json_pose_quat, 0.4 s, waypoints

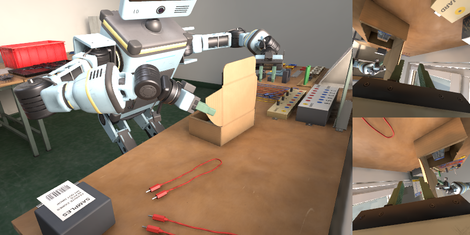R 562 -170 172, 33 78 -53, -92 39 0, 40. L 556 239 176, 36 -78 -51, 91 42 1, 37. Base. Camera 978 -711 445, -65 64 -40, 71 70 -5
{"right": {"position": [0.562, -0.170, 0.172], "rotation": [0.404, -0.484, 0.728, 0.270], "gripper": 0.040}, "left": {"position": [0.556, 0.239, 0.176], "rotation": [0.419, 0.471, 0.730, -0.265], "gripper": 0.037}, "base": [0.000, 0.000, 0.000]}

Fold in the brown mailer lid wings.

{"right": {"position": [0.589, -0.173, 0.170], "rotation": [0.401, -0.508, 0.707, 0.286]}, "left": {"position": [0.584, 0.243, 0.174], "rotation": [0.415, 0.494, 0.709, -0.283]}}
